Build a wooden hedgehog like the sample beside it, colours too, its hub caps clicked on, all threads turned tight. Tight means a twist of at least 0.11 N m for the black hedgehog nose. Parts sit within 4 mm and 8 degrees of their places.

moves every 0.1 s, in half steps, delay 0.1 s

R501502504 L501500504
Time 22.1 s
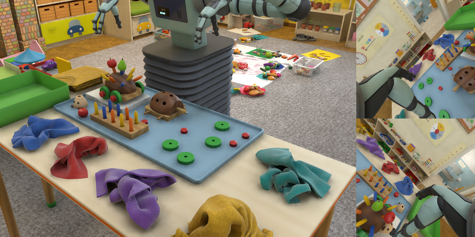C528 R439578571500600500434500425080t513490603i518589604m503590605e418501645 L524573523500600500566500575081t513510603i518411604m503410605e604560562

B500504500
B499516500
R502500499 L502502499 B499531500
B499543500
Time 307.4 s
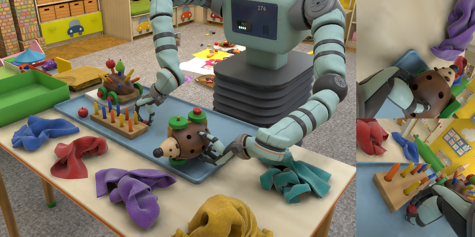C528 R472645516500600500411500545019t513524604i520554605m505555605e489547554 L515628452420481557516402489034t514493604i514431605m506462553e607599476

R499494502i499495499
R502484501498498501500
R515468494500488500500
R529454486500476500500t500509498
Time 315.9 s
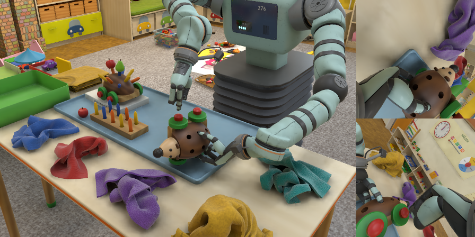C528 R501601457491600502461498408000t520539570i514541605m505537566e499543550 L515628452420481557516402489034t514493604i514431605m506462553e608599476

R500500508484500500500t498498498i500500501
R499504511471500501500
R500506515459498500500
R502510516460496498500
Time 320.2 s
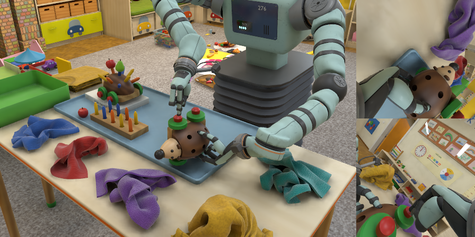C528 R501606458491593464462464415000t518537568i515539604m505536563e488544556 L515628452420481557516402489034t512493604i512430605m506462553e607600476

R502488506
R509486510500504500500i501497499e508482500
R519492516500508500500i500502501e514482496
R531496525500516500500i499503501
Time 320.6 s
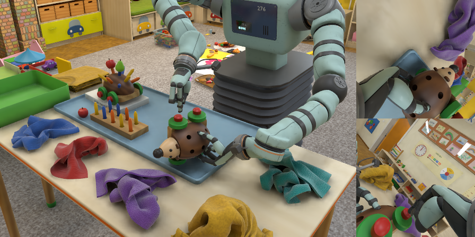C528 R502604458491593465461464415000t518536568i516534602m505536563e488541556 L515628452420480557516402488034t512493604i513430605m506462553e607599476

R540498533500524500500i499503501
R545500536500528500500i499504502
R545502536498526501500i499504502
R534502528498520501500i500502501
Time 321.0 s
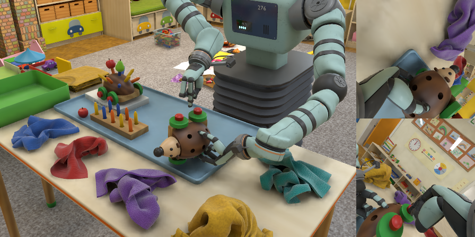C528 R510603464486593467448464423000t518536568i515537604m505536563e493538554 L515628452420480557516402489034t511493604i513430605m506462553e607599477

R522504519500514500500i500501500
R511504512
Lt499474495
R499502502i499500500
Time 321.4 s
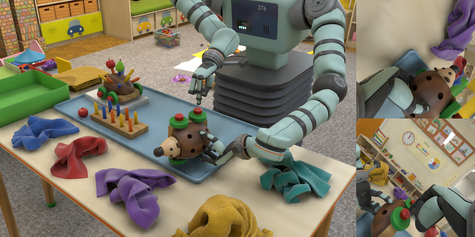C528 R515603468482593468440464429000t518537568i515539604m505536563e497537552 L515628452420480557516402489034t511493604i513430605m506462553e607599477

Ri500501500
hold
Lt500473495i502522497
hold
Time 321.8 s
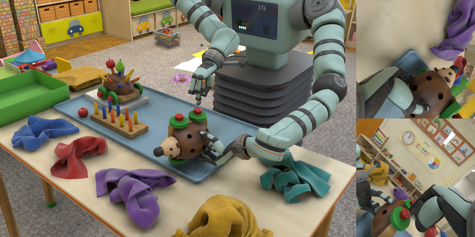C528 R515603468482593468440464429000t518537568i515540604m505536563e497537552 L515628452420480557516402489034t511493604i513431605m506462553e607599477

R501506502501500502500i500500501
R500512500
R499514498499498502500
R499512498499498502500e505504497 Lt500474496
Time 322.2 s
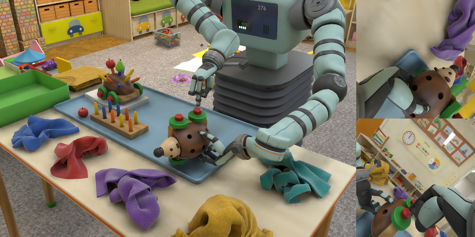C528 R515604467481593468440464429000t518537568i515541605m505536563e497538552 L515628452420480557516402489034t512493604i513431605m506462553e607599477

R498510501
R499510502i500499500
R499514504 Lt500472495
R499518504
